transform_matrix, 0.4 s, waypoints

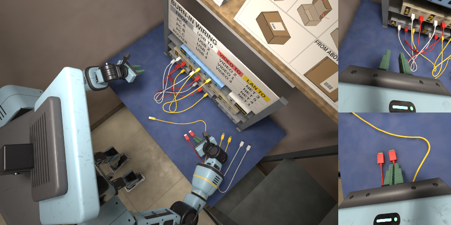R 522 -216 19, 4 61 -79, 100 -7 0, 3. L 514 243 186, 72 0 -70, -1 -100 -1, 24. Base. Camera 285 -251 1166, 19 21 -96, 76 -65 0
right matrix: 0.061 0.997 0.042 0.522 0.792 -0.074 0.606 -0.216 0.607 -0.003 -0.794 0.019; gripper: 0.003
left matrix: 0.698 -0.005 0.716 0.514 -0.007 -1.000 0.000 0.243 0.716 -0.005 -0.698 0.186; gripper: 0.024
base: 0.000 0.000 0.000

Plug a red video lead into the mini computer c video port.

right matrix: 0.099 0.992 0.072 0.528 0.788 -0.123 0.603 -0.217 0.608 -0.003 -0.794 0.017; gripper: 0.018
